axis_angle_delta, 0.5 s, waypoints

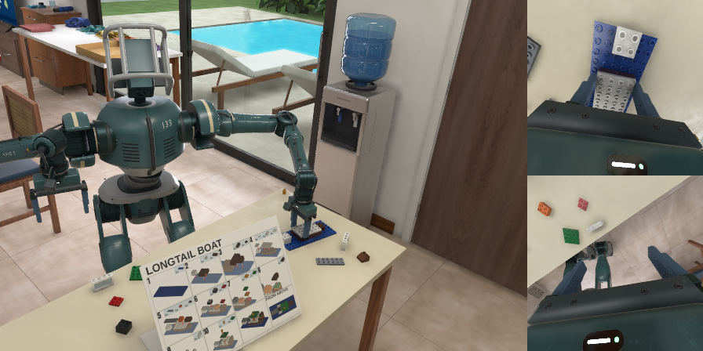R 330 -301 268, 0 1 -100, 0 -100 -1, 110. L 370 466 38, 0 1 -100, -99 -11 0, 63. Base. Camera 1513 -332 967, -78 43 -46, 46 89 6

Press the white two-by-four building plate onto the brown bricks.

right position: 0.1 0.1 0.1; rotation: -0.78 0.63 -0.01 0.1
left position: 0.0 0.0 0.0; rotation: 0.21 0.87 -0.44 0.1; gripper: 7.3
